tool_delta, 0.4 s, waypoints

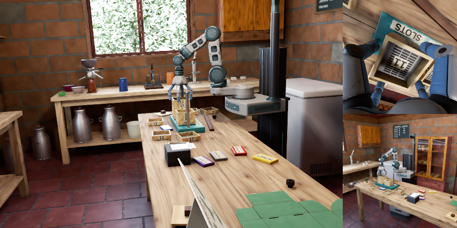R 44 383 2153, -1 100 0, -20 -1 -98, 125, tips 0 -73 157, 72 0 158, 0 72 158, -72 0 158. Base. Camera 567, -1 22 97, 100 5 0

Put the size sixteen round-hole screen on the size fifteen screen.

R493538473500501501520t500490500i510500500m500510500r490500499 B500500500
